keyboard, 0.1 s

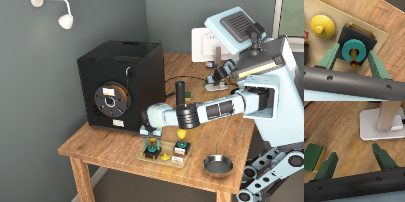R 355 972 2079, -21 66 72, 96 0 28, 76. L -66 1022 1418, -1 100 1, -98 -1 21, 62. Base. Camera 1082, -3 46 89, 100 7 0

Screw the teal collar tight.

L> q12
